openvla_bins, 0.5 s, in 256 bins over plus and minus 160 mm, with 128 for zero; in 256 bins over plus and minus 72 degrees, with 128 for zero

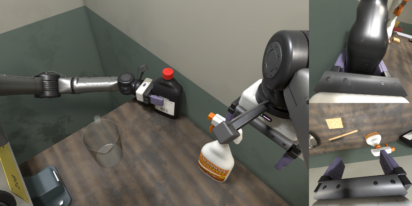R 187 65 384, 4 66 75, -63 -57 54, 94. L 38 -28 846, 90 31 -32, -44 68 -59, 58. Camera 708, -4 -66 -75

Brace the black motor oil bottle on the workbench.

128 128 128 128 128 128 255 110 116 101 128 128 128 130
